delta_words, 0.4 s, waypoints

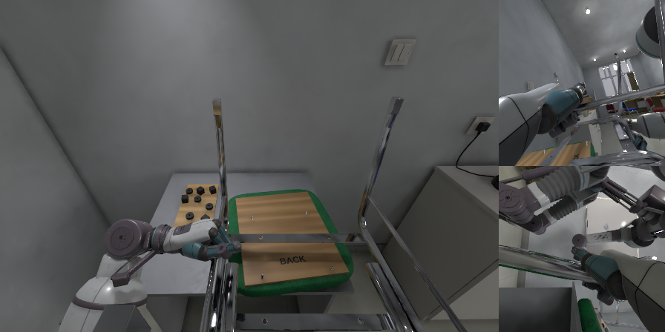R 263 674 140, -68 39 62, -73 -34 -60, 0, tips 86 117 98, 32 59 96, 7 51 69. L -28 456 259, 77 59 -22, -63 73 -26, 0, tips 71 -123 96, 32 -57 70, 7 -56 68. Base. Head 0 35. Camera 1400, 0 58 81, 100 0 0

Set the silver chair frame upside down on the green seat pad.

R down 43 near 36 tipnear 1t498501501i500500492m500503497 L left 3 down 44 near 33 tipleft 1t500500500i501497500m500497497 B500500500
